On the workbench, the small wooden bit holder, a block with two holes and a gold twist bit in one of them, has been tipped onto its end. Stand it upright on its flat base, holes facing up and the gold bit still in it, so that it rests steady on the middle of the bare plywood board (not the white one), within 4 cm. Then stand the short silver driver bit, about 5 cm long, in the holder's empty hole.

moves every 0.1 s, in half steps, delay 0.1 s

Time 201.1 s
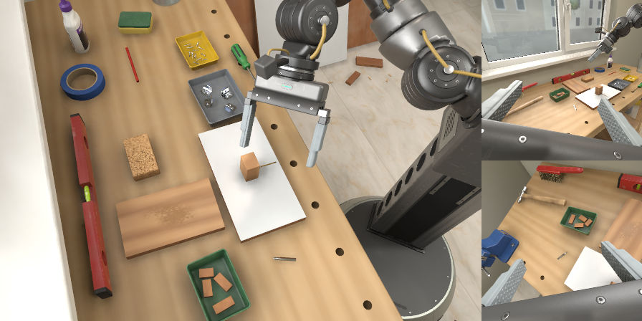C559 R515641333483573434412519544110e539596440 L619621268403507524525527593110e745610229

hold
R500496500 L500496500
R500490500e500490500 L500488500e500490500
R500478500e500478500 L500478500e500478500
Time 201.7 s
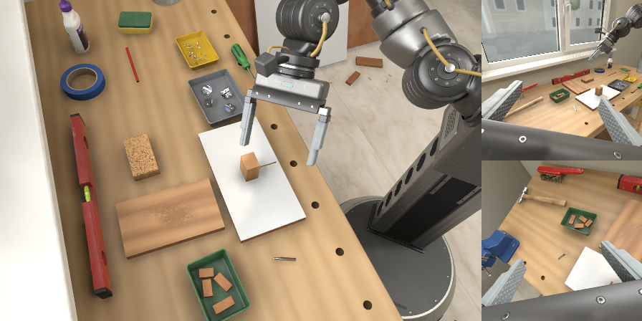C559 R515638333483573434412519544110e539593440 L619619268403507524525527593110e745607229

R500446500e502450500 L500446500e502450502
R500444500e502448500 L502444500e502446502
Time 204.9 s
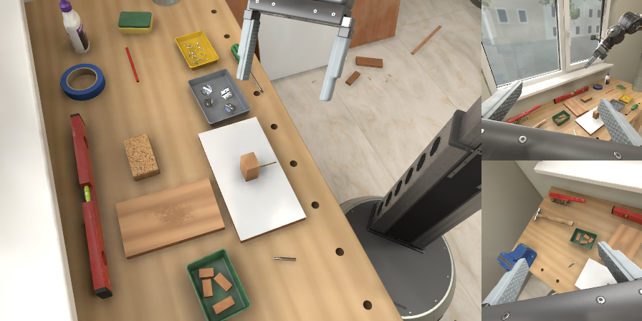C559 R511597328481574435413519546101e532540435 L619566268403507524525527593110e745555229

R460618476504512503500
R473618495506516503497
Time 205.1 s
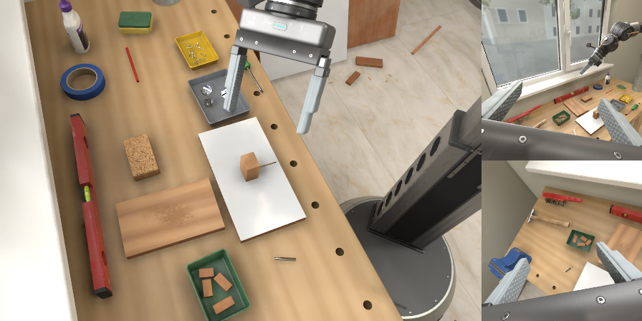C559 R505608324479574436415519549097e524546429 L619566268403507524525527593110e745555229

R486620511506520503500
R492622521506522503497
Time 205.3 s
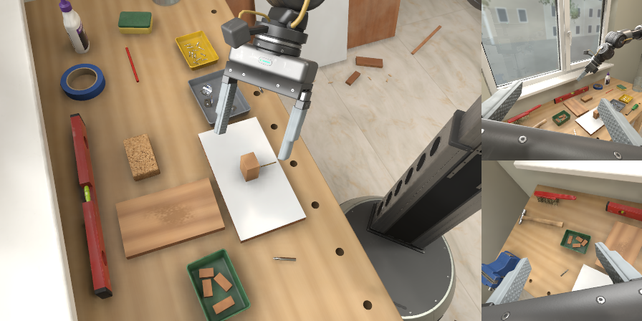C559 R502620323476575438417517553094e518551426 L618567268403507524525527593110e745555229

R495622527506524503500
R496622532508524502497
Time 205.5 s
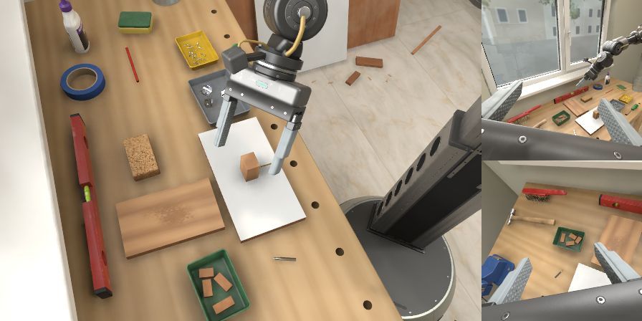C559 R501634325470576443422515561091e514557422 L619566268403507524525527593110e745555229

R506614544508524502500
R517606558508526502500
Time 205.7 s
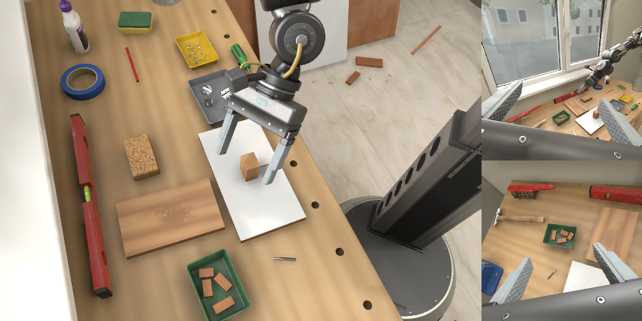C559 R501643327466577446426514566088e512559420 L619566268403507524525527593110e745555229

R529596573507530504500
R536588578508530502495
